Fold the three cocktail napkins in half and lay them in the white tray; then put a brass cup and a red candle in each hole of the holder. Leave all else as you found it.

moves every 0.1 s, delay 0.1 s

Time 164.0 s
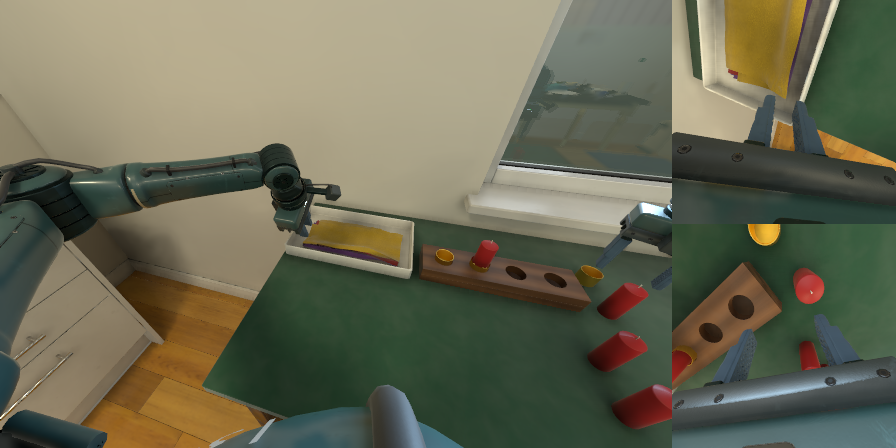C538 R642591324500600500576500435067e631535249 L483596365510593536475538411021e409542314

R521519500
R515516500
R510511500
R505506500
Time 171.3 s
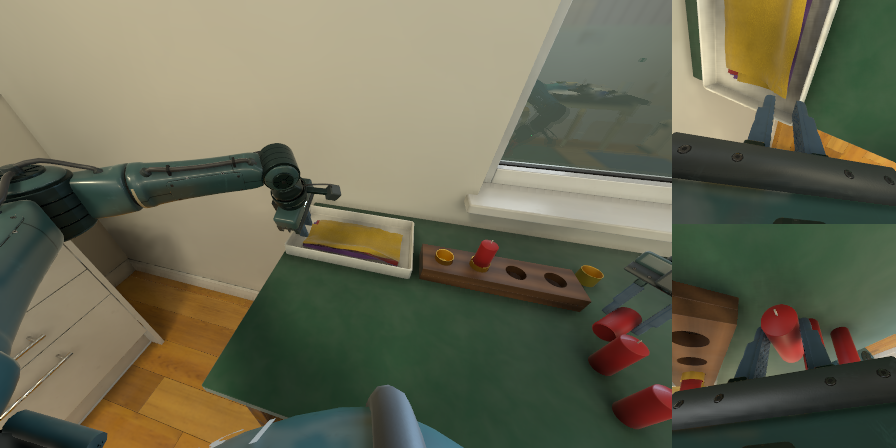C538 R637604311454587481539501408034e629543255 L483596365510593536475538411021e409542314

R501462501
R498467502501499499500
R494473504503498497500
R488483506506496494500
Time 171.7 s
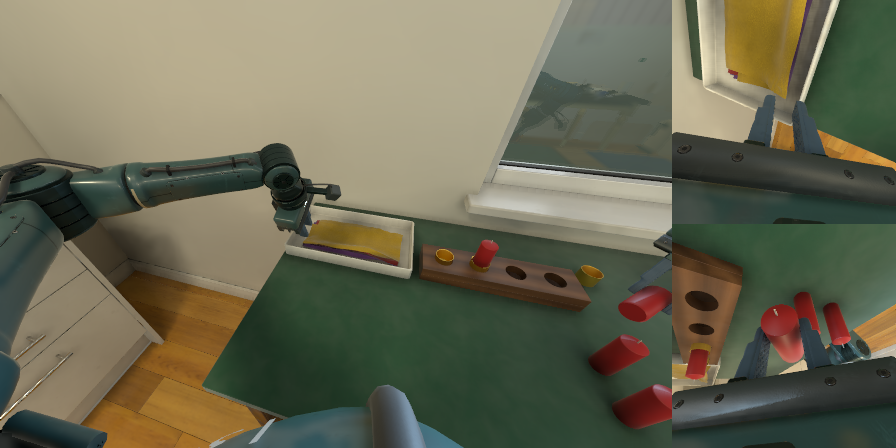C538 R637589312455588482540501408034e630538254 L483596365510593536475538411021e409542314

R484491507509494492500
R480495508511493491500
R479497508512494490500
R478498508512494490500e505496483
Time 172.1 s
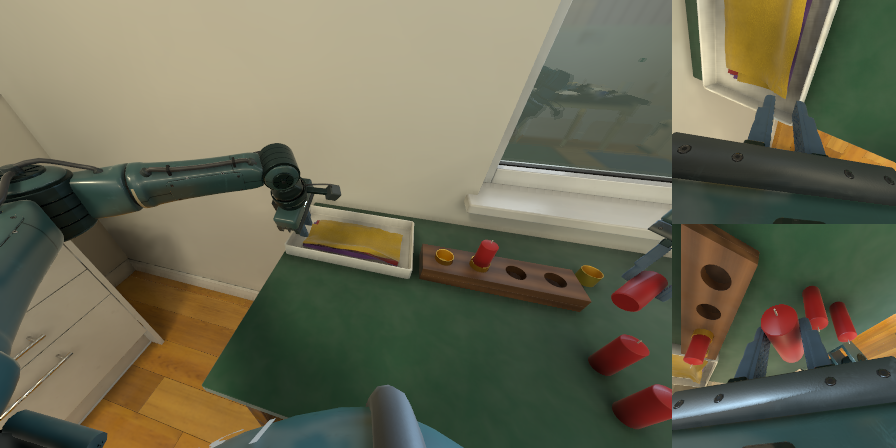C538 R630585315468594490548508413034e632536246 L483596365510593536475538411021e409542314

R478499508512494490500e504496485
R478499509511494490500e502496490
R478499509511493491500
R478497509511493491500
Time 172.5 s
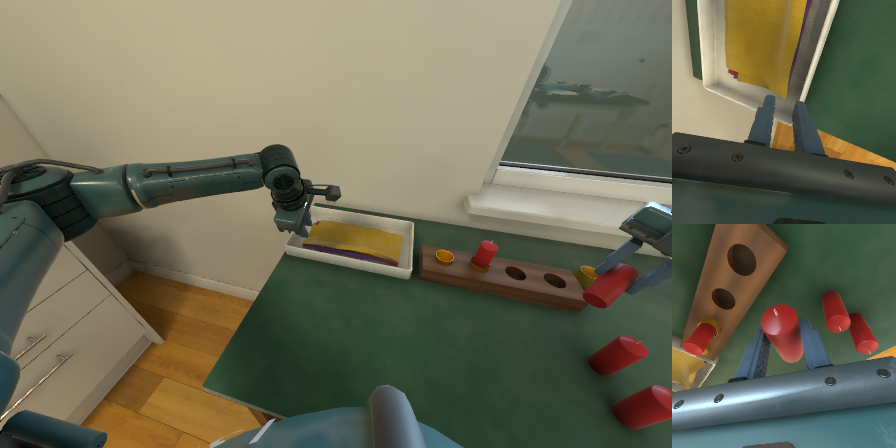C538 R622585319480598503556513418034e634535242 L483596365510593536475538411021e409542314

R478497509512494490500
R478498509512494490500
R477497510511494491500
R477497509511494491500
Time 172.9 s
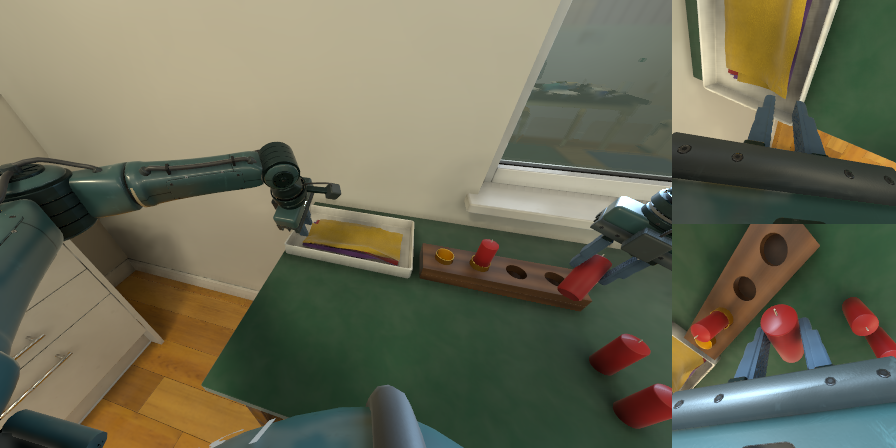C538 R611584323495598520567518428034e634534240 L483595365510593536475538411021e409542314

R477497509511493490500
R478497509512493490500
R477496510512494490500
R477496510511494490500
